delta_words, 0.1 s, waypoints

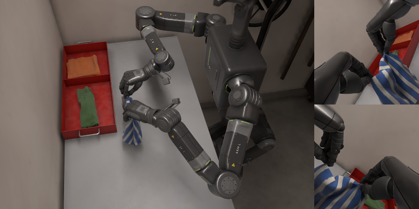R -132 1006 842, -41 89 -19, -85 -45 -28, 0, tips 15 42 124, 22 52 126, 3 47 124, -12 47 122, -28 49 109. L -101 1008 738, -39 88 26, 73 47 -49, 0, tips 14 -52 121, 22 -57 127, 4 -50 125, -13 -47 122, -28 -49 109. Base. Camera 1234, 0 79 62, 100 0 0

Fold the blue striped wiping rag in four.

R down 1 tipaway 0t507540475i497474486m502493496l500500500 L right 0 open 1t506470480i497528487m500511495r500500500l500499500 B500500500
